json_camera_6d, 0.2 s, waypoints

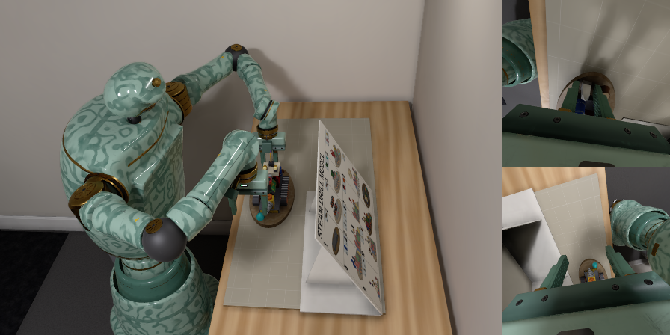R -5 110 1342, 10 76 64, -99 -1 16, 70. L 63 -3 1731, 7 86 50, 99 0 -15, 27. Base. Camera 1152, -10 -76 -64
{"right": {"position": [-0.005, 0.110, 1.342], "rotation": [-0.127, 0.647, -0.752, -0.987, -0.009, 0.159], "gripper": 0.070}, "left": {"position": [0.063, -0.003, 1.731], "rotation": [0.131, -0.505, 0.853, 0.989, 0.002, -0.151], "gripper": 0.027}, "base": [0.000, 0.000, 0.000]}

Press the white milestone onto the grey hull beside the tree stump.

{"right": {"position": [-0.005, 0.110, 1.342], "rotation": [-0.127, 0.648, -0.751, -0.987, -0.009, 0.160], "gripper": 0.070}, "left": {"position": [0.059, -0.030, 1.715], "rotation": [0.131, -0.505, 0.853, 0.989, 0.003, -0.150], "gripper": 0.027}, "base": [0.000, 0.000, 0.000]}
